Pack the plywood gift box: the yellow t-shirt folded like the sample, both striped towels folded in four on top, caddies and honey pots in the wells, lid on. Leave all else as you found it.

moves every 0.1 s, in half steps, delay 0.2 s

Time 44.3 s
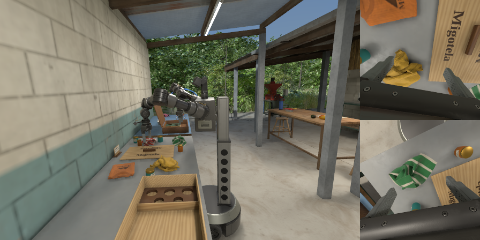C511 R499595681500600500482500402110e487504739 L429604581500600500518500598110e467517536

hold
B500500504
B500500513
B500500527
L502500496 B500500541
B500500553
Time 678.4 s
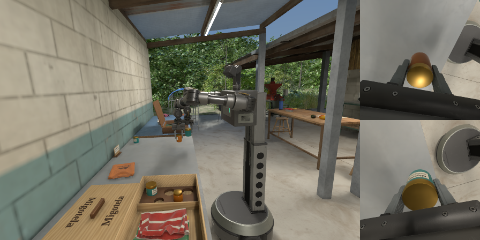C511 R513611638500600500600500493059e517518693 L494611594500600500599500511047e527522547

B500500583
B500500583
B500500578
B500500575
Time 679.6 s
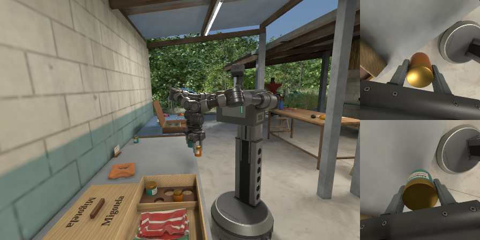C511 R518611567500600500587500550059e490518617 L526611520500600500576500564047e579522501

B500500518
B500500510
R498498502 L498498502 B502500503
B508500500
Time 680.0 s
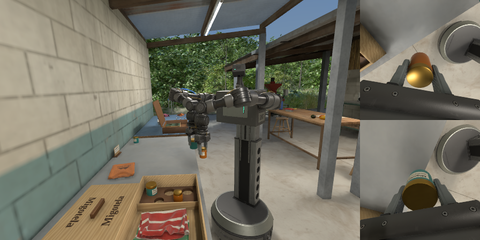C511 R521611560500600500583500556059e490518606 L533611513500600500572500570047e588522497

B518500500
L498502498 B529500500
B539500500
B547500500
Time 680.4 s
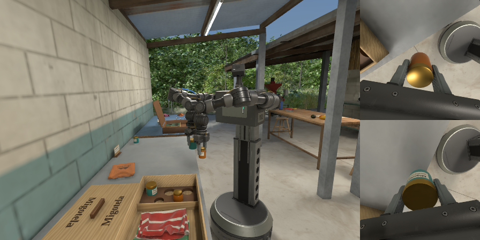C511 R517611556500600500583500556059e485518601 L528610509500600500572500570047e583522492

B554500501
B560500501
B564500501
B567500501
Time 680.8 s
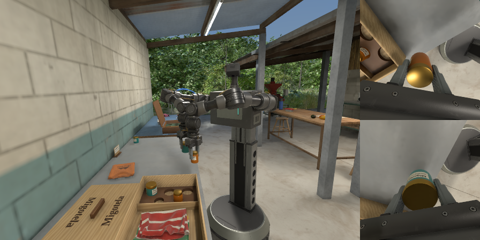C511 R500611540500600500583500556059e469518585 L512611493500600500571500570047e568522477

B569500501
B568500501
B565500501
B561500501
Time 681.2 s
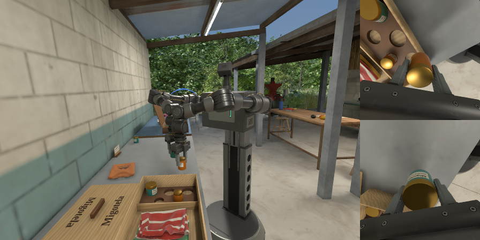C511 R480611519500600500583500556059e449518565 L492611473500600500571500570047e547522457

B556500501
B549500501
B541500500
B532500500
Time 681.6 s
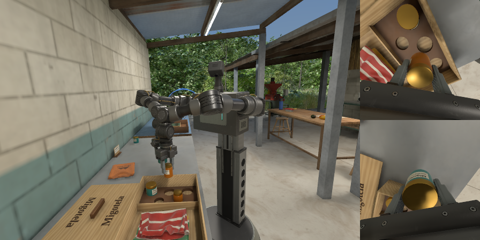C511 R463611502500600501583500556059e432518548 L475611456500600500571499570047e531522440

B521500500
B511500500
R506496505
hold
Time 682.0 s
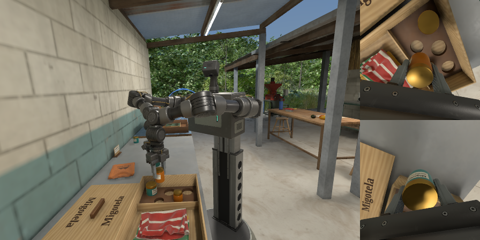C511 R455612495500600501583499556059e424518541 L467611449501600500571499570047e523522433

hold
L500498500
hold
hold
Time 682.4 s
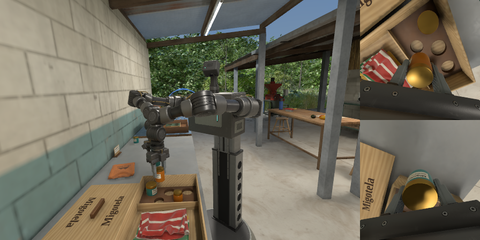C511 R456611496500600500583500556059e424518541 L468611450500600500571500570047e523522433

hold
L502500502
L498510500
L494522497
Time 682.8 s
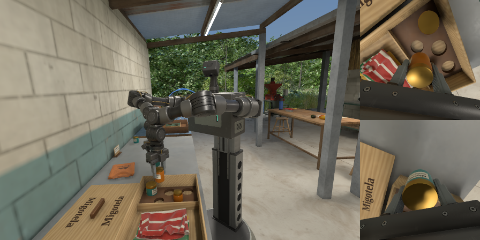C511 R456611496500600500583500556059e424518541 L468611449500600500571500570047e523522433

L488538495
L487550493500502500500
L488558495
L492558497
